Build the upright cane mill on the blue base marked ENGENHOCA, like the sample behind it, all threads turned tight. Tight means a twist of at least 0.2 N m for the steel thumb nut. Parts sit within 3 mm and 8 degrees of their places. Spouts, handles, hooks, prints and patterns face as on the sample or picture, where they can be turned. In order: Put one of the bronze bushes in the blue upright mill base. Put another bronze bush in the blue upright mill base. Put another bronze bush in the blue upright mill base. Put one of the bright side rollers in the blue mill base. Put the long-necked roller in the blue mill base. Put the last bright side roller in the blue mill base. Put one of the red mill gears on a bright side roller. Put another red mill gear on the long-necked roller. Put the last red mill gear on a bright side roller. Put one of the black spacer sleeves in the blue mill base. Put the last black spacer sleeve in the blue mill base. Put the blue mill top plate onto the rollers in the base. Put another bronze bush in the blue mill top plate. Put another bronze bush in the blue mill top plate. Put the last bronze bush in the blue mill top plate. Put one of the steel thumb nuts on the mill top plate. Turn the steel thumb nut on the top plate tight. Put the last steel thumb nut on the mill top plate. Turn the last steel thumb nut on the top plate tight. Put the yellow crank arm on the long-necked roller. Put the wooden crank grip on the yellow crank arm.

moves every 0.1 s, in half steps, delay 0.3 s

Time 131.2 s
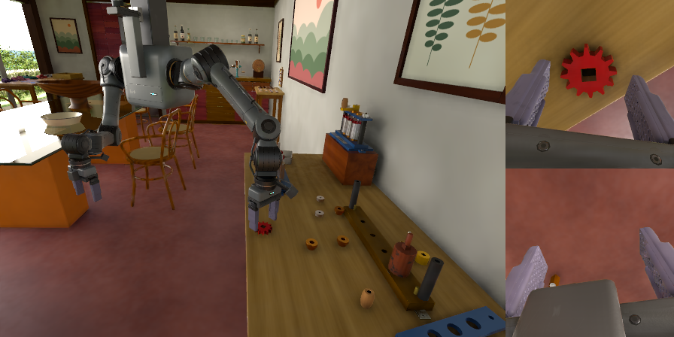C523 R340631470500600500410500543094e322594556 L510619418500600500427500431074e464507466

hold
hold
L500500500500500500469
hold
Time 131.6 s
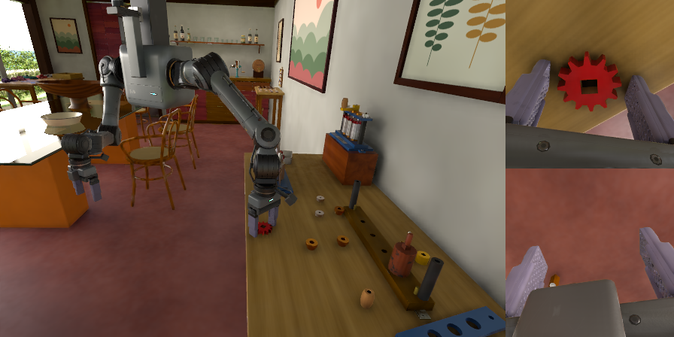C523 R340631470500600500410500543094e322594556 L510624418500600500428500431074e464511465

hold
hold
hold
hold
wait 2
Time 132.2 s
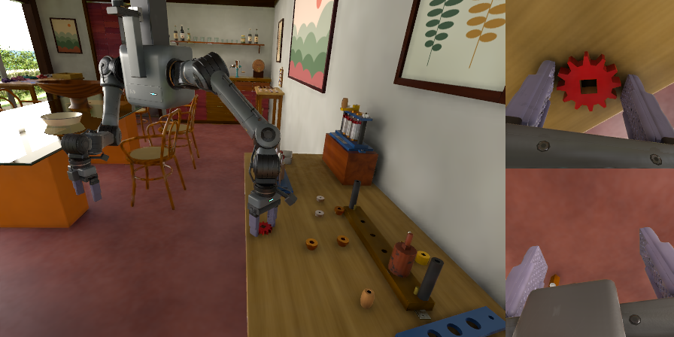C523 R340631470500600500410500543094e322594556 L510624418500600500428500431059e464511465

L502474504500502500500
L503448514500506500500
L508434538500514500500
L515434566500524500500
L520438584501528501500
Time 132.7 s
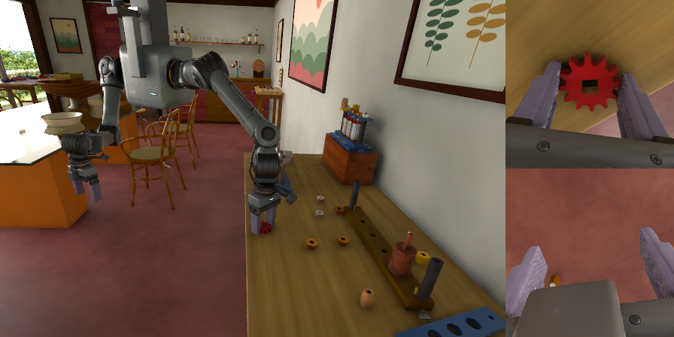C523 R340631470500600500410500543094e322594556 L510622419500600500428500431055e464509465

L520442590501530501500
L520444590501532501500
L521444588500532500500
L523444590500532500500
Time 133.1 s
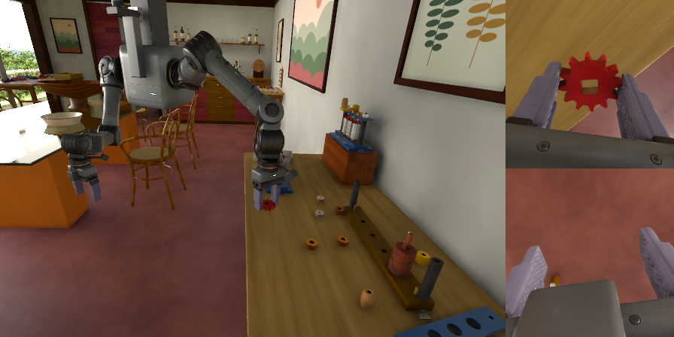C523 R340631470500600500410500543094e322594556 L513607432500600500418500443055e458496466

L521446591503532500500
L520446590503532500500
L518446589501532501500e502478510
L521448591501532501500e510480512
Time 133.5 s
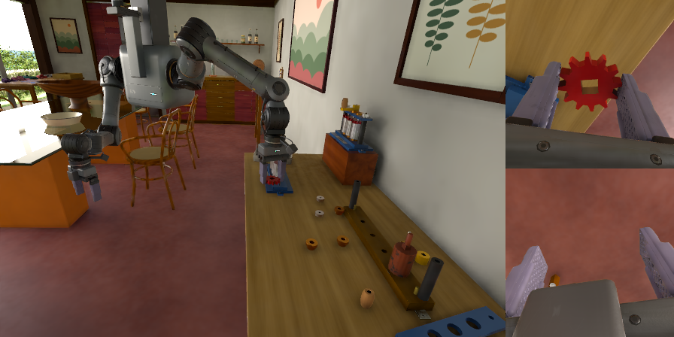C523 R340631470500600500410500543094e322594556 L517595452500600499406500465055e453488467

L522452594500534500500e515488511
L522462597500534500500e522496509
L522474597501534501500e531504507
L520500584501530501500e538514506
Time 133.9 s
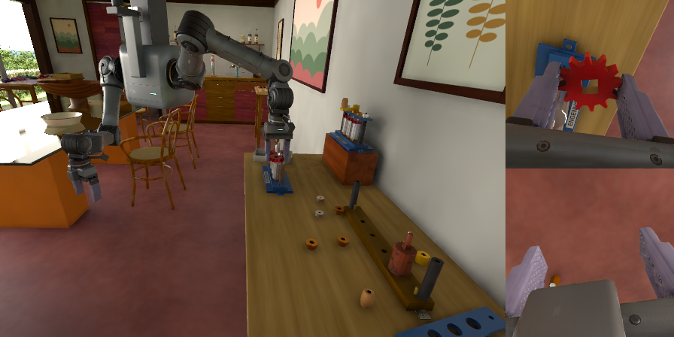C523 R340631470500600500410500543094e322594556 L522583472500600500401500489055e453483469

L516526567500524500500e538524503
L510540539501514499500e527526501
L503540514
L500524500
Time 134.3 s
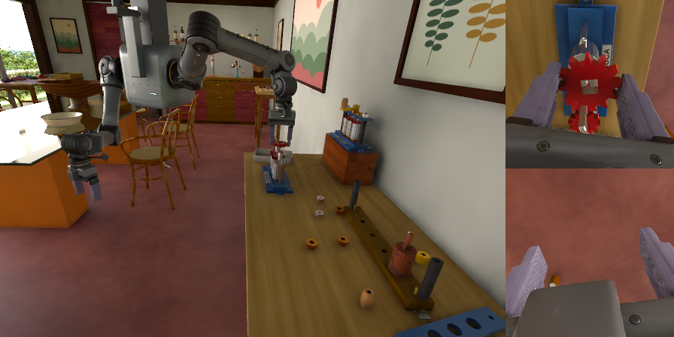C523 R340631470500600500410500543094e322594556 L526577492500600500401500514055e460484471

L500508497
hold
hold
hold
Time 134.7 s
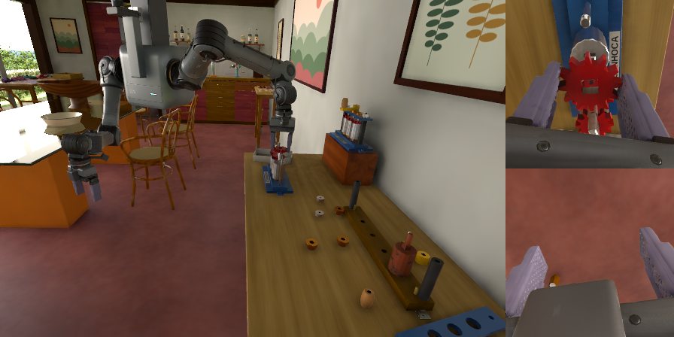C523 R340631470500600500410500543094e322594556 L527585498500600500402500521055e464488471

L500502500500502500500
L500506500
L500510500
L500510500
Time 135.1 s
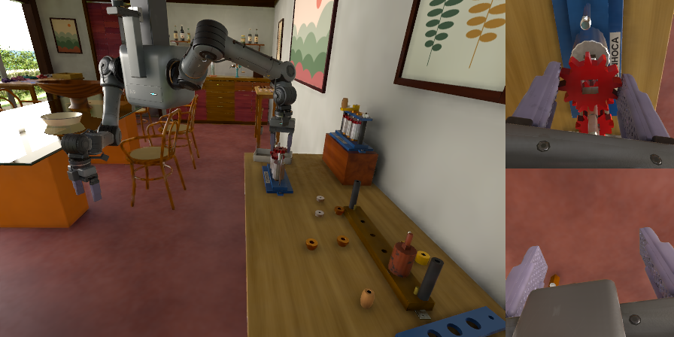C523 R340631470500600500410500543094e322594556 L527585498500600500402500521055e464488471

L500510500
L500510500
L500508500
L500508500
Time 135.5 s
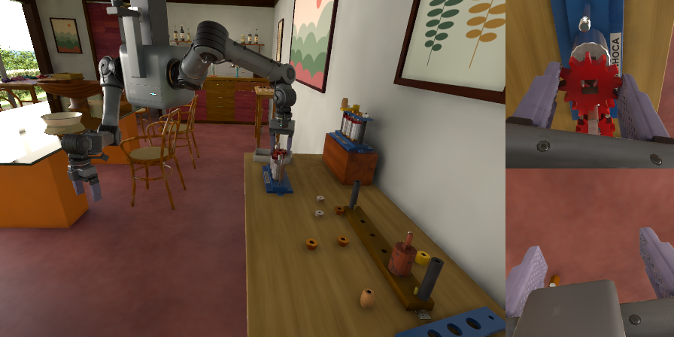C523 R340631470500600500410500543094e322594556 L527588498500600500402500521055e464489471

L500508500
L500510500
L500510500
L500508500
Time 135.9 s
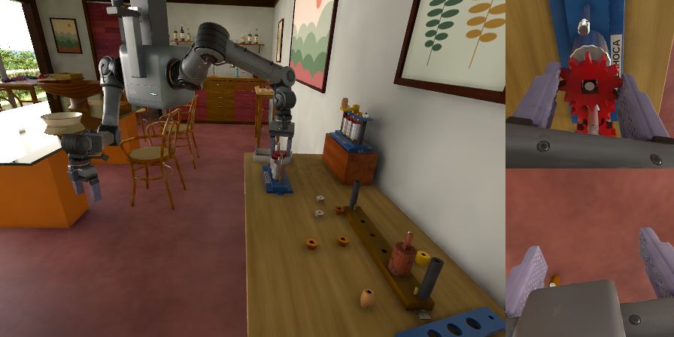C523 R340631470500600500410500543094e322594556 L527590498500600500402500521055e465490471

L500508500
L500510500
L500510500
L500508500
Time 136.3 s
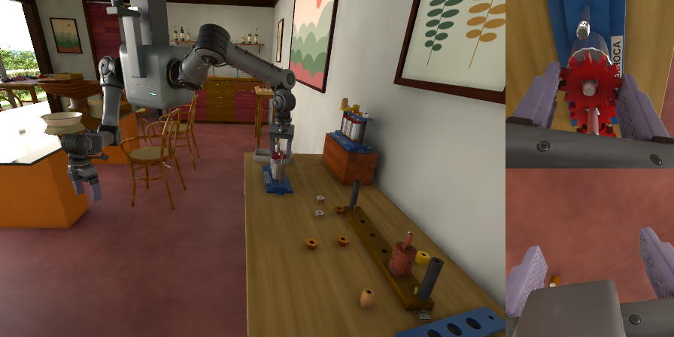C523 R340631470500600500410500543094e322594556 L527592498500600500402500521055e466491471

L500508500
L500510500
L500510500
L500508500
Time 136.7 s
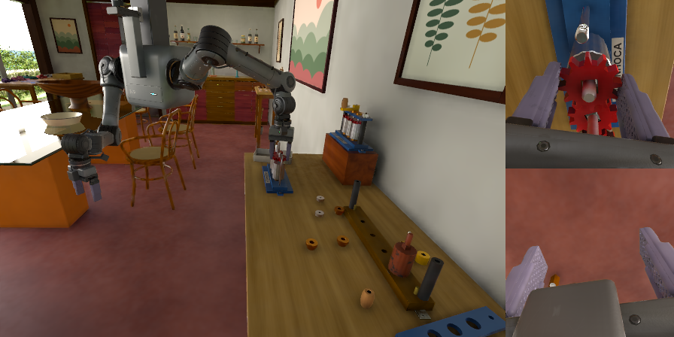C523 R340631470500600500410500543094e322594556 L527594498500600500402500521055e466492471

L501508499
L501508499
L500504500
hold
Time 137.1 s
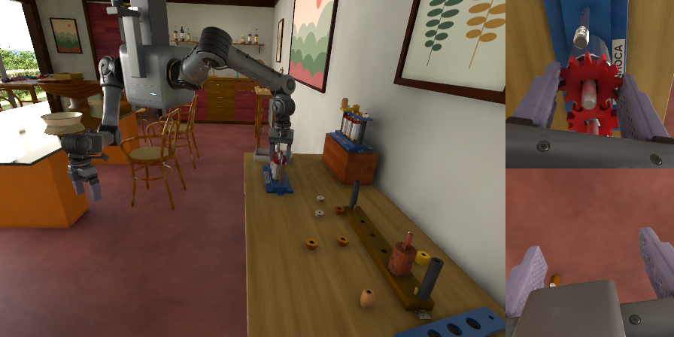C523 R340631470500600500410500543094e322594556 L527597498500600500402500521055e467493471

L500500500
hold
L500500500500500500510
hold
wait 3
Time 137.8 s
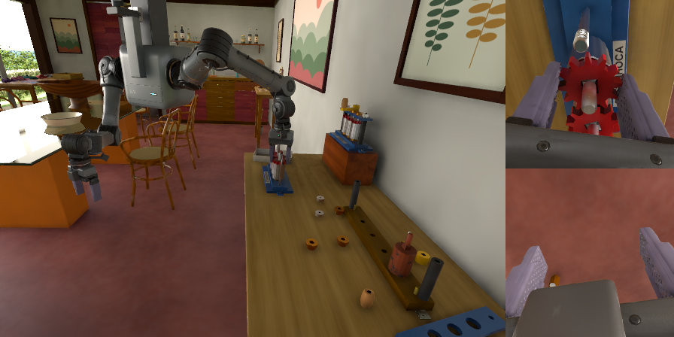C523 R340631470500600500410500543094e322594556 L527598498500600500402500521055e467494471

hold
L501480499
L507460496
L515442487
L525434477500498500475
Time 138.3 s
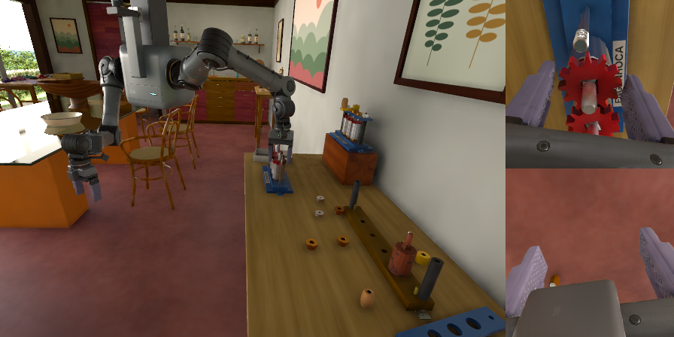C523 R340631470500600500410500543094e322594556 L527598498500600500402500521065e467494471

L538444465
L548462457
L543476463499498501500
L530488474
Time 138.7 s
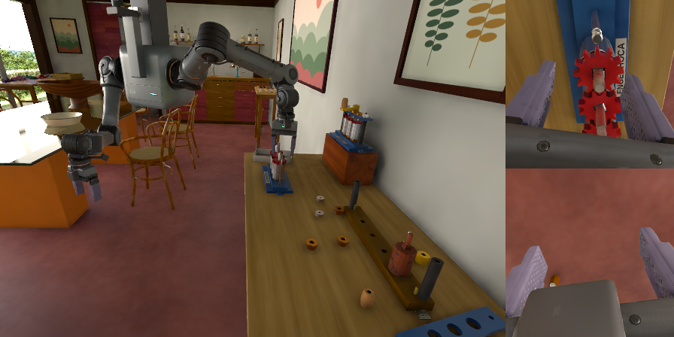C523 R340631470500600500410500543094e322594556 L531586495501600500402500521065e465489472

L515496487
hold
hold
L500500500
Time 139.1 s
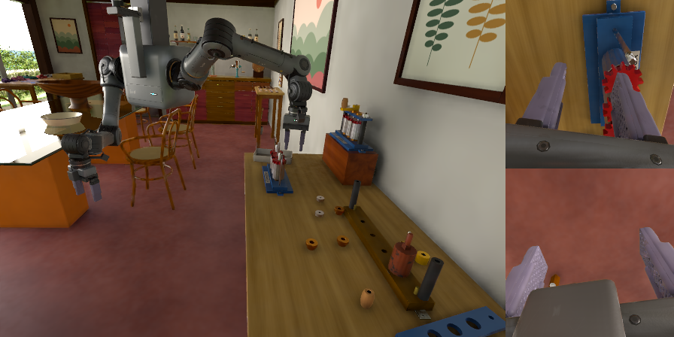C523 R340631470500600500410500543094e322594556 L540580487500600500402500520040e470487475

hold
hold
B500504500
B501514498
B502528497
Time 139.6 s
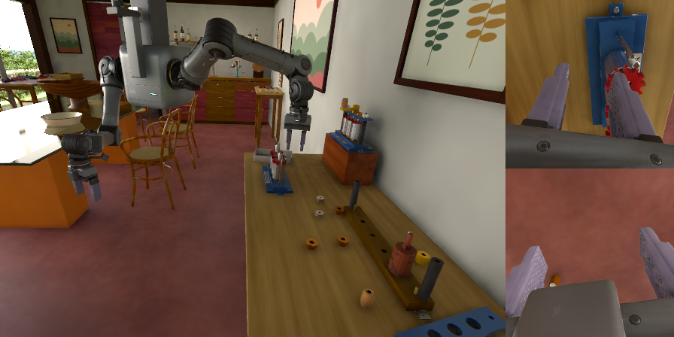C523 R340631470500600500410500543094e322594556 L540580486500600500402500520040e470487475

B503541496
B503551495
B503556494
B504557493
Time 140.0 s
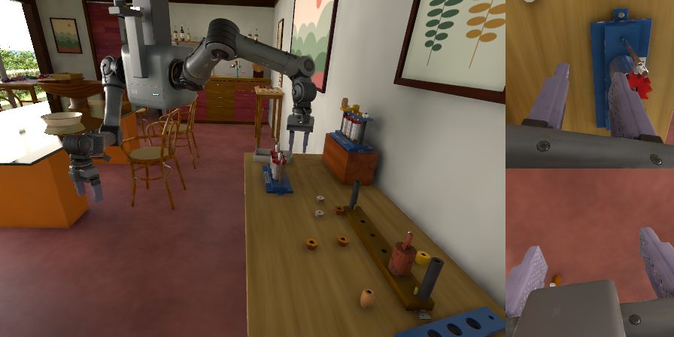C523 R343631468500600500410500543094e328595553 L544580483500600500402500520040e475487472

B504553494
B503545495
B502534496
B501520498
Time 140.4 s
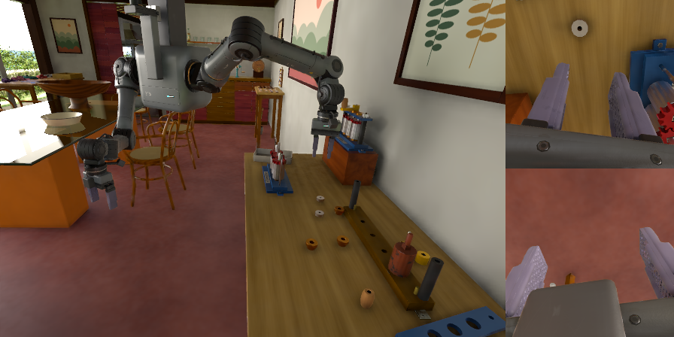C523 R364631456500600500411500545094e348594542 L564580468500600500402500522040e494487458

hold
hold
hold
hold
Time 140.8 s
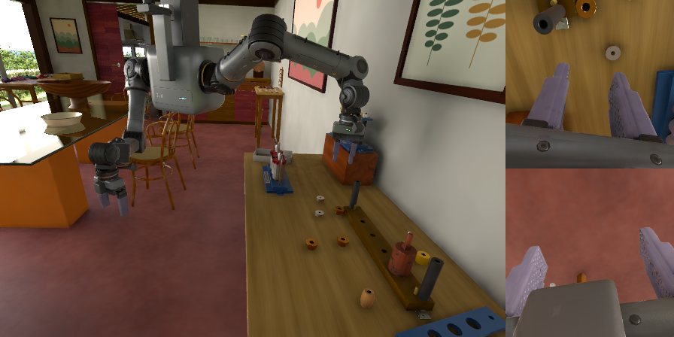C523 R377631448500600500411500546094e362594535 L578579457500600500403500523040e507487449

hold
hold
hold
L516502485
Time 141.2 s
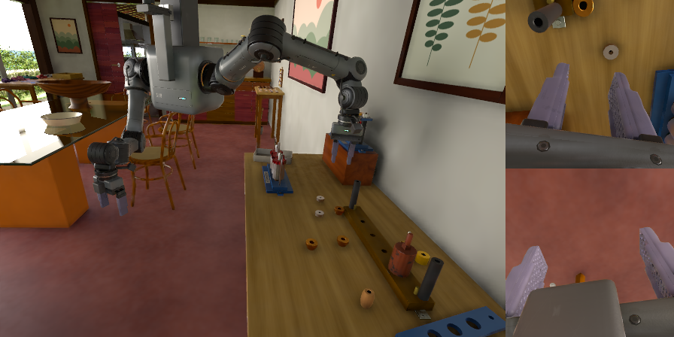C523 R376631449500600500411500546094e361594535 L576580458500600500403500523040e506487449

L537504466500498500500
L552514453
L556528451500498500500
L537540466500498500500
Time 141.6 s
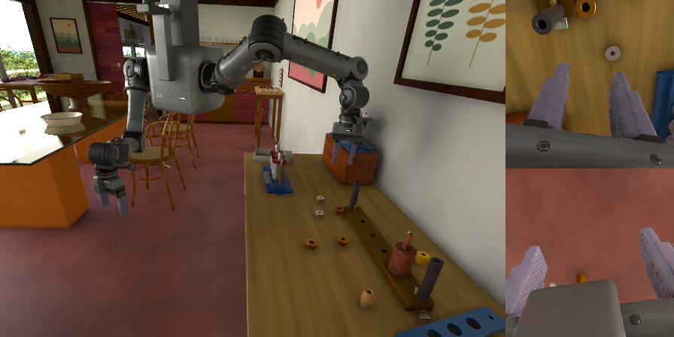C523 R376631449500600500411500546094e361594535 L578580457500600500403500523040e508487450

L516542485
L505526494
hold
hold
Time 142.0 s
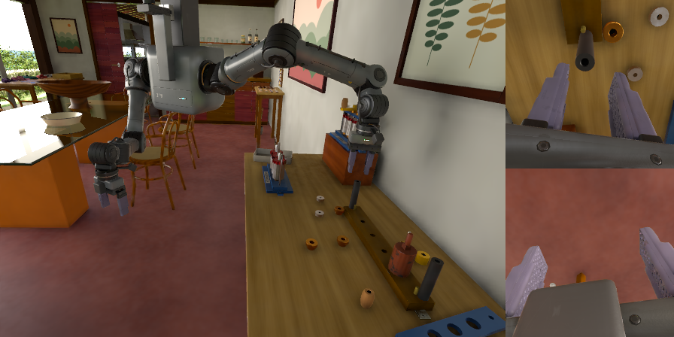C523 R376631448500600500411500546094e361594535 L589585448499600500402499521040e518492454

hold
hold
hold
L499500501
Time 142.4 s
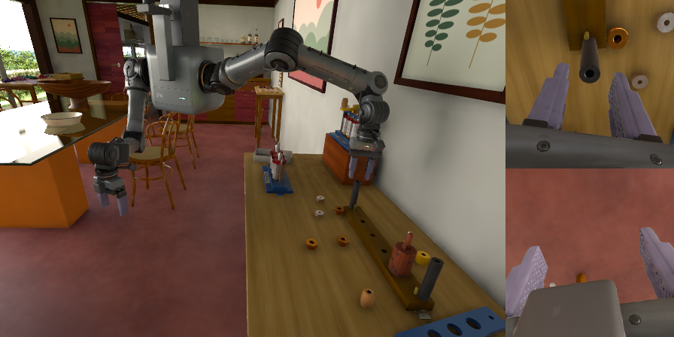C523 R376631448500600500411500546094e361594535 L589589447500600500402500521040e519494454

hold
L499500501
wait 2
L500522500
L500542500
L499552501
L499556501
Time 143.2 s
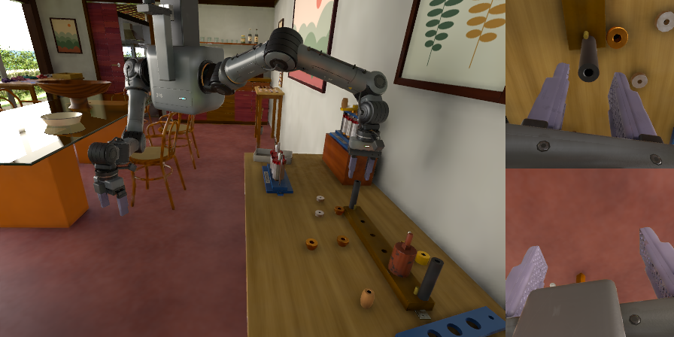C523 R376631448500600500411500546094e361594535 L589589447500600500402500521040e519493454

L500546500
L500532500
L501516499
hold
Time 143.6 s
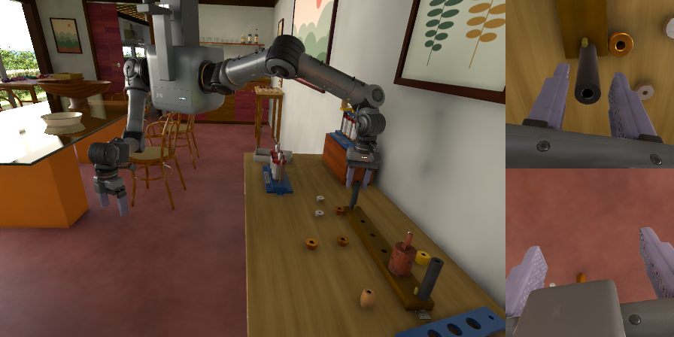C523 R376631448500600500411500546094e361594535 L589600447500600500402500521040e521499454

L500500500
hold
L500500500500500500469
hold
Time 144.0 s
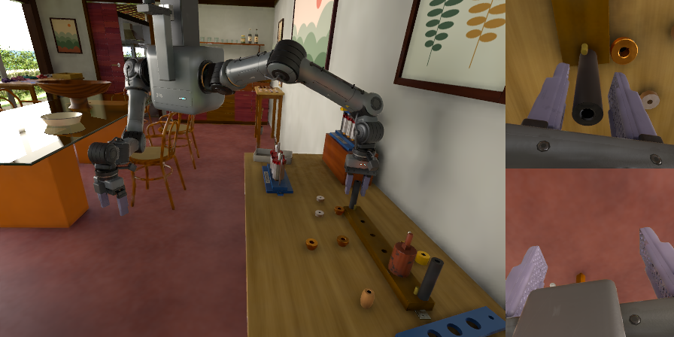C523 R376631448500600500411500546094e361594535 L589604447500600500402500521040e522501454

hold
hold
hold
hold
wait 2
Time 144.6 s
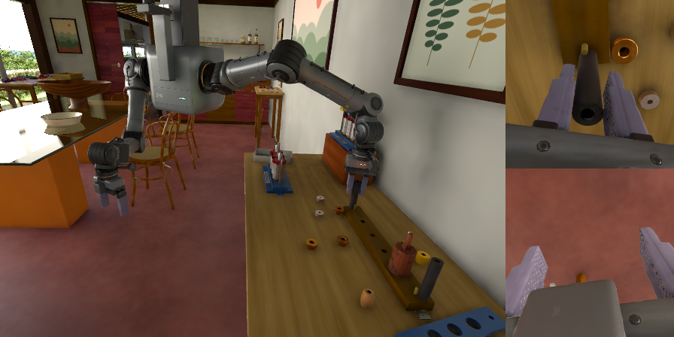C523 R376631448500600500411500546094e361594535 L589604447500600500402500521023e522501454

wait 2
L500474500
L497446503
L490424507
L485410516
L477406528
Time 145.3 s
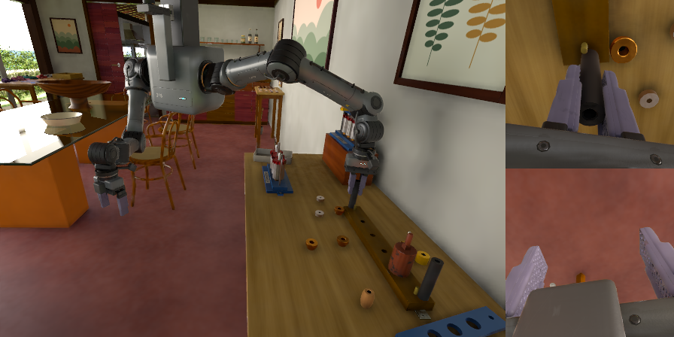C523 R376631449500600500411500546094e361594535 L589602447500600500402500521021e521500454

L470408538e461436504
L466412542e461428513
L467416541e462432517
L473436535e468444517
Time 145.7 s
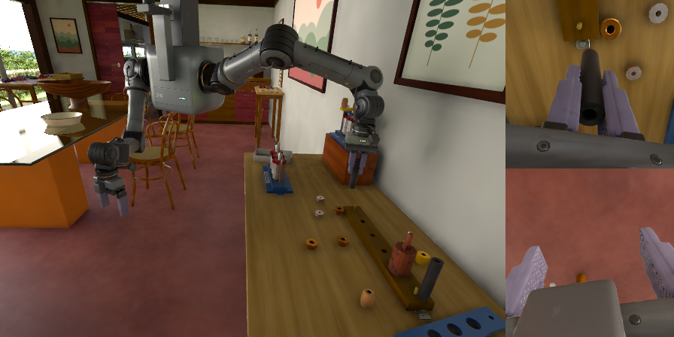C523 R376631448500600500411500546094e361594535 L586583451500600500402500521021e514490452

L478458529e478462512
L488480516
L496494504
hold
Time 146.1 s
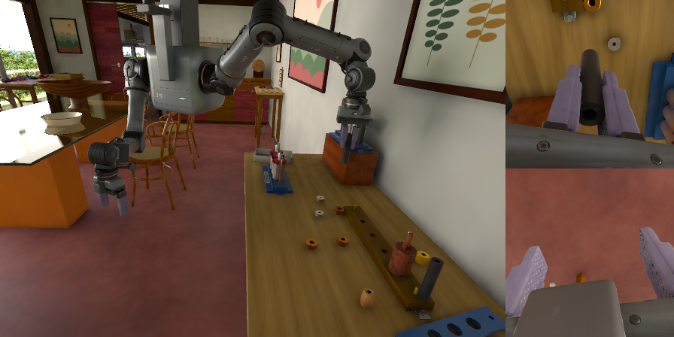C523 R376631448500600500411500546094e361595535 L579565459500600499402500521021e506476455

hold
B500499500
B497494500
B492485500
B486475500
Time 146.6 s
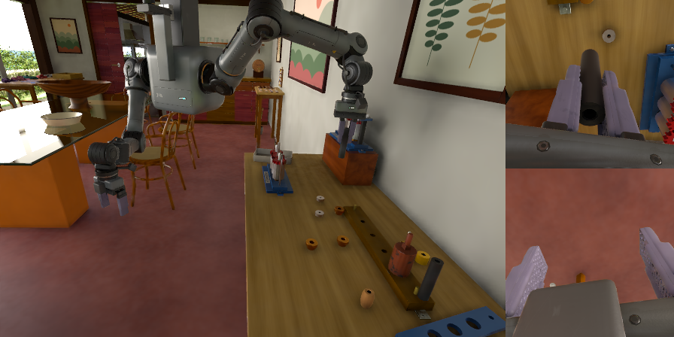C523 R376631448500600500411500546094e361594535 L577562461500600500402500521021e504473456

B480465500
B476457500
B473451501
B471447501
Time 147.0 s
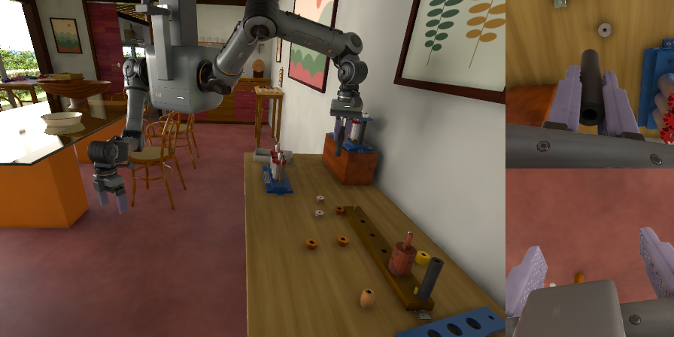C523 R373631453500600500411500546094e358594541 L573562466500600500402500521021e501473462

B470445500
B470445500
B471447500
B473451500
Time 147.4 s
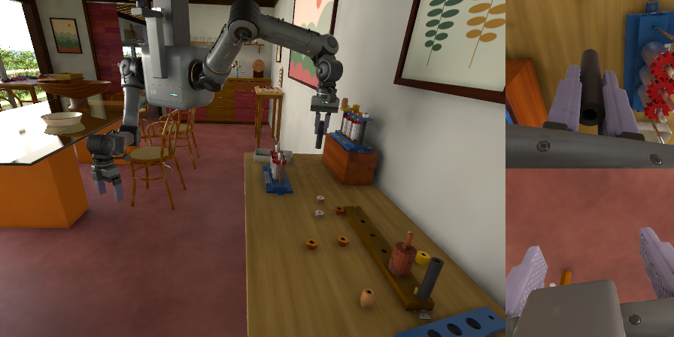C523 R359631474500600500411500546094e344594561 L560562487500600500402500521021e487473482

B476457500
B481465501
B486474501
B491484500
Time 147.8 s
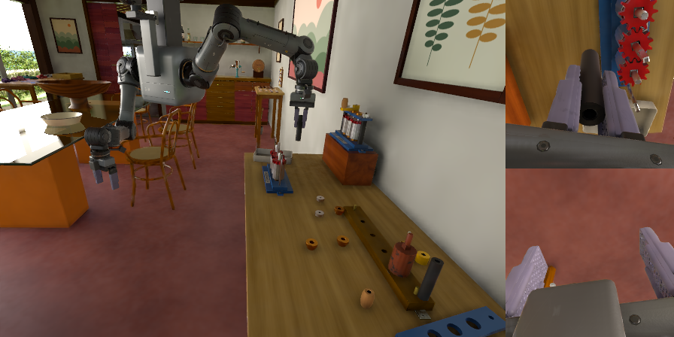C523 R343631497500600500411500546094e329594583 L544563510500600500402500521021e472473504

hold
hold
hold
hold
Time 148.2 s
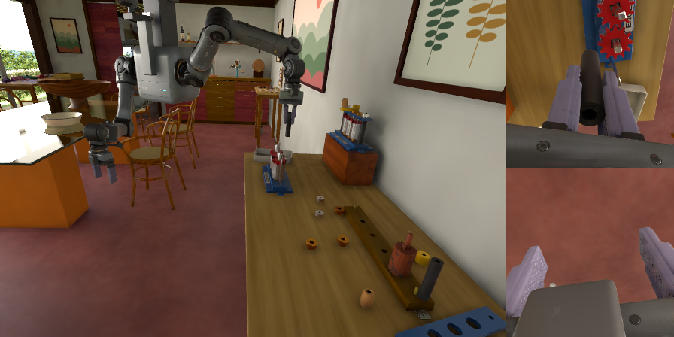C523 R335631509500600500411500546094e321594595 L536563522500600500402500521021e464473516

hold
hold
hold
hold
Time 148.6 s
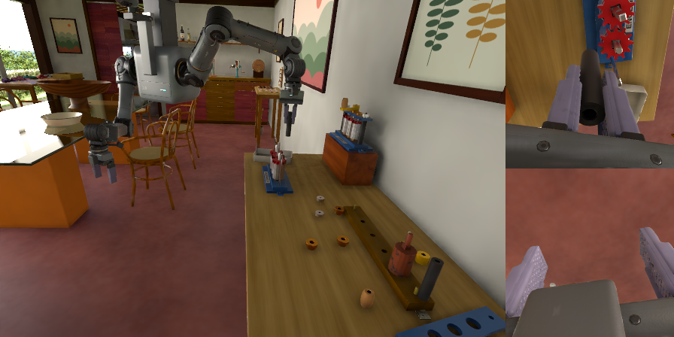C523 R336631508500600500411500546094e321594595 L537562522500600500402500521021e465473516

L488494516
L474488533
L462484549e469478501
L457486558e466470507
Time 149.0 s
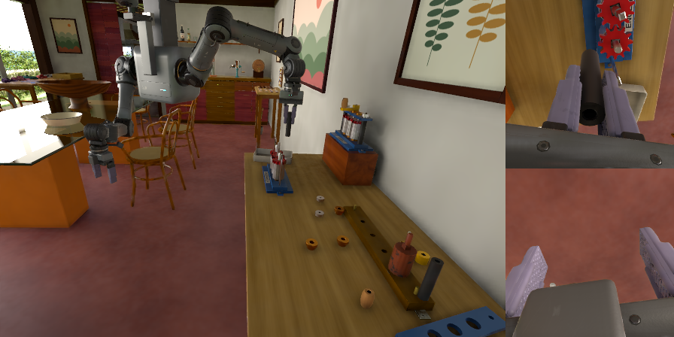C523 R336631508500600500411500546094e321594595 L537562522500600500402500521021e464473516

L462512549e477490498
L474538533e495512487
L486544517e504518487
L497534506
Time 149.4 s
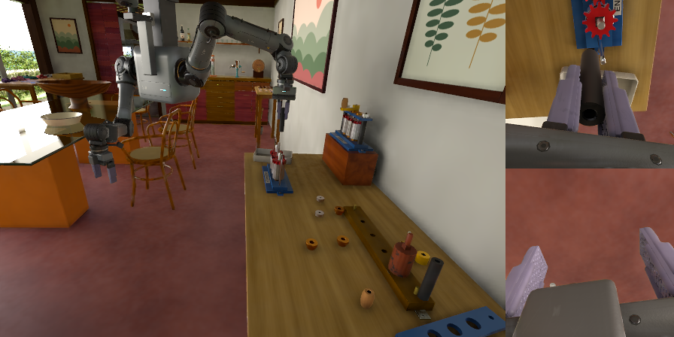C523 R336631508500600500411500546094e321594595 L529559532500600499402500521021e458469516

L501520501
hold
hold
hold
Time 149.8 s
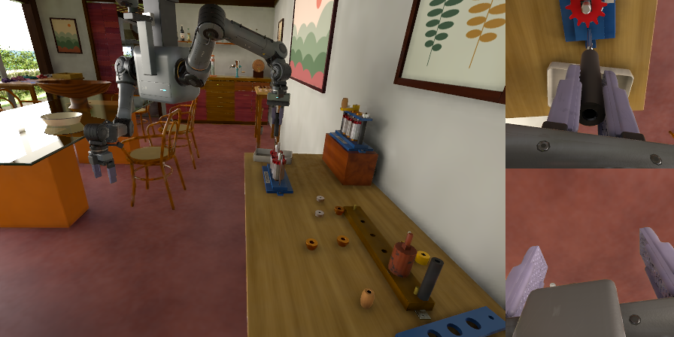C523 R336631508500600500411500546094e321594595 L526568537500600500402500521021e459472514

hold
hold
L501498499
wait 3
L499502499
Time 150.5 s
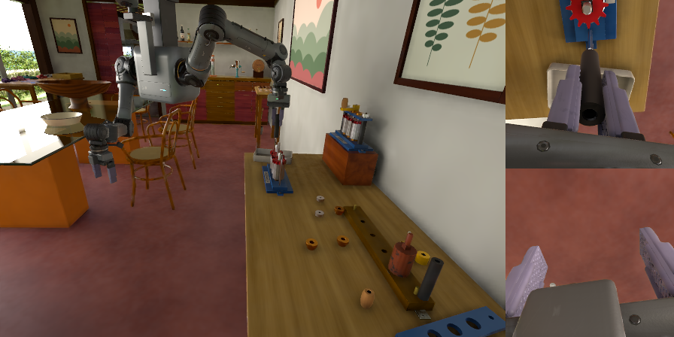C523 R336631508500600500411500546094e321594595 L526568537500600500402500521021e459473514

L497508500
L497510503
L499510501
L500510500
L500512500
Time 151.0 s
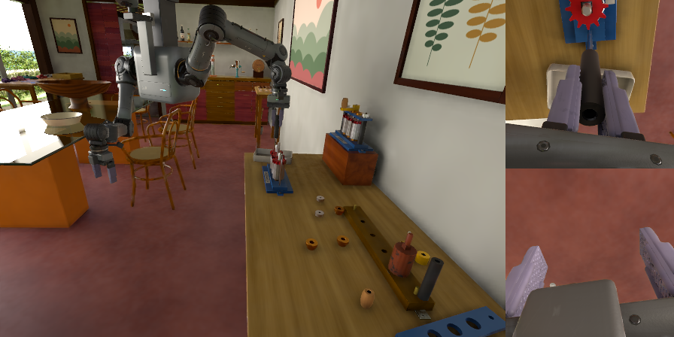C523 R336631508500600500411500546094e321594595 L526569536500600500402500521021e459473514

L500512500
L500510500
L500510500
L500510500
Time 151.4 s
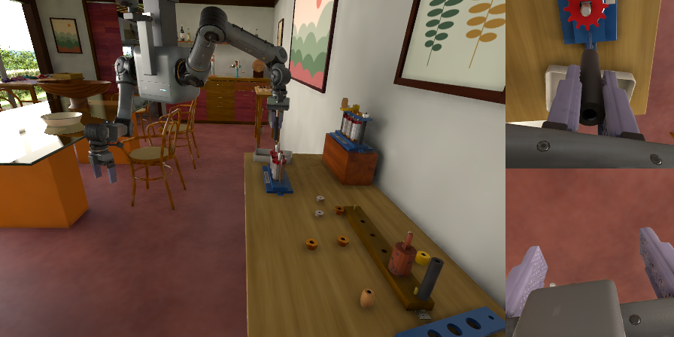C523 R336631508500600500411500546094e321594595 L525572537500600500402500521021e460474514

L500512500
L500512500
L500510500
L500510500
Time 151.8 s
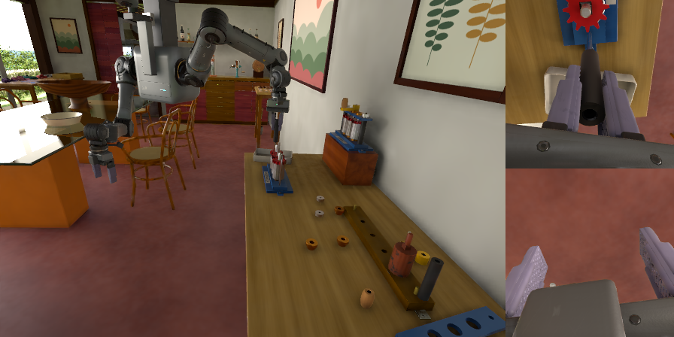C523 R336631508500600500411500546094e321594595 L525574537500600500402500521021e460475513

L500508500
hold
hold
L500512500
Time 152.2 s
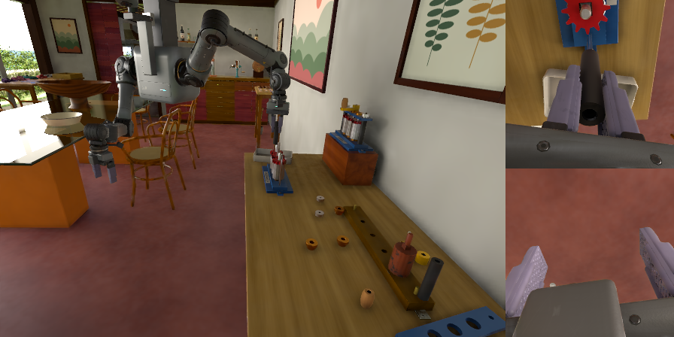C523 R336631508500600500411500546094e321594595 L525577537500600500402500521021e461476513

L500528500500500497500
L500546500
L500562500500500500500
L501568501
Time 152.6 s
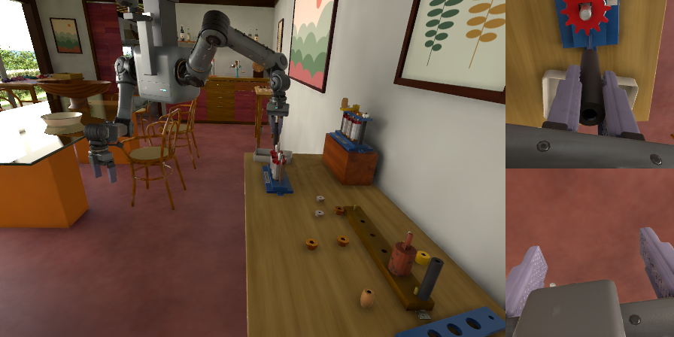C523 R336631508500600500411500546094e321594595 L526579537500600500402500521021e462477513

L500568500
L500562500
L500552500
L500538500
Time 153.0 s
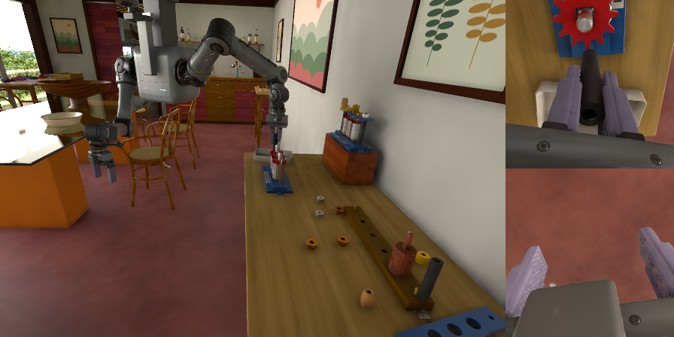C523 R336631508500600500411500546094e321594595 L526593537500600500402500521021e466483511

L500522500
L501510499
hold
hold
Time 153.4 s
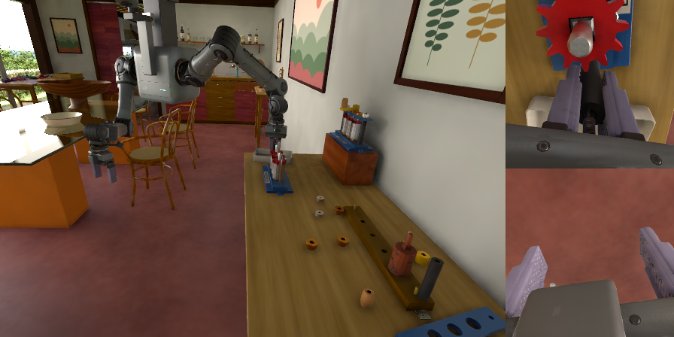C523 R336631508500600500411500546094e321594595 L525603537500600500402500521021e471489511

L500502500500500500513
hold
hold
hold
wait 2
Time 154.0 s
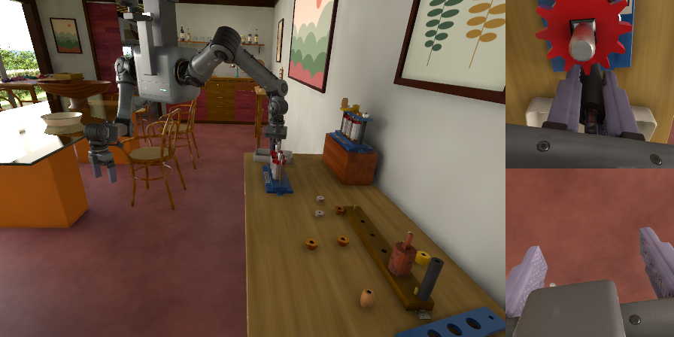C523 R336631508500600500411500546094e321594595 L526603537500600500402500521021e471489511

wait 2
L500478500500500500506
L500452500e483472503
L503430497
L507418493500496500500
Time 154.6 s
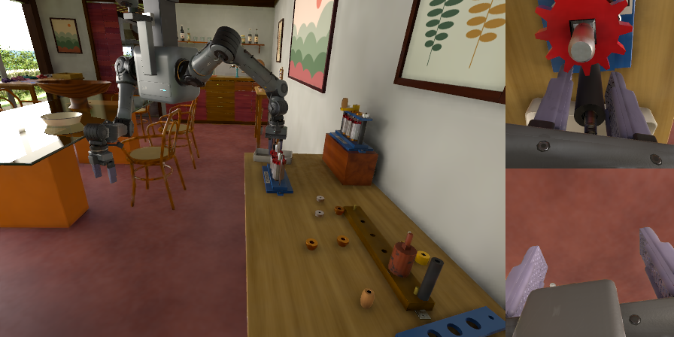C523 R336631508500600500411500546094e321594595 L526604537500600500402500521034e471489511

L521418481500488500500
L537428469499482501500
L552448459499476501500
L559466451500474500500
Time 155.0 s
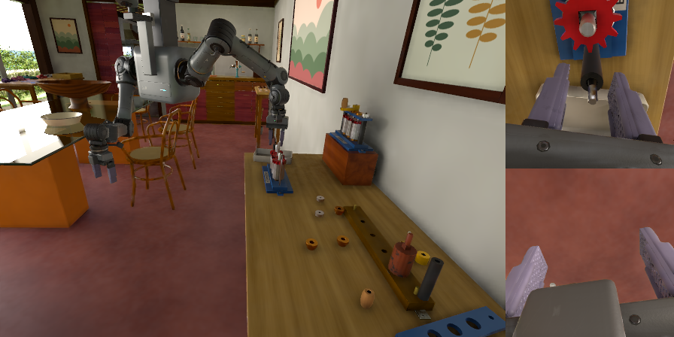C523 R336631508500600500411500546094e321594595 L526589536501600500402501520040e466482512

L550480459500478500500
L534488472500484500500
L516496485500490500500
L504500496
